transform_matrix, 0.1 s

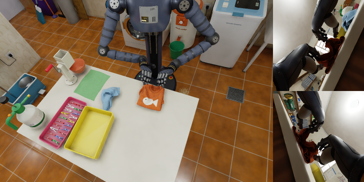R 477 1 938, 92 -10 -37, 36 56 74, 25, tips 15 26 125, 21 66 125, 4 67 125, -13 66 122, -28 66 109. L 488 111 933, 92 -10 -37, -25 59 -77, 25, tips 15 -27 124, 21 -67 125, 4 -66 125, -12 -63 121, -28 -67 109. Base. Camera 1117 149 1879, -51 -18 -84, -15 98 -12
right matrix: -0.136 0.361 0.923 0.477 0.819 0.564 -0.100 0.001 -0.557 0.742 -0.372 0.938; gripper: 0.025; thumb: 0.015 0.026 0.125; index: 0.021 0.066 0.125; middle: 0.004 0.067 0.125; ring: -0.013 0.066 0.122; little: -0.028 0.066 0.109
left matrix: -0.294 -0.248 0.923 0.488 -0.803 0.588 -0.098 0.111 -0.518 -0.770 -0.372 0.933; gripper: 0.025; thumb: 0.015 -0.027 0.124; index: 0.021 -0.067 0.125; middle: 0.004 -0.066 0.125; ring: -0.012 -0.063 0.121; little: -0.028 -0.067 0.109
base: 0.000 0.000 0.000

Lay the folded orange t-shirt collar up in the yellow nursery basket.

right matrix: -0.136 0.360 0.923 0.465 0.820 0.564 -0.100 0.004 -0.557 0.743 -0.372 0.940; gripper: 0.023; thumb: 0.016 0.027 0.124; middle: 0.004 0.066 0.125; little: -0.027 0.068 0.110
left matrix: -0.293 -0.248 0.923 0.477 -0.804 0.587 -0.098 0.114 -0.518 -0.771 -0.371 0.935; gripper: 0.024; thumb: 0.015 -0.028 0.124; index: 0.021 -0.066 0.125; middle: 0.004 -0.066 0.126; ring: -0.012 -0.067 0.122; little: -0.028 -0.069 0.109
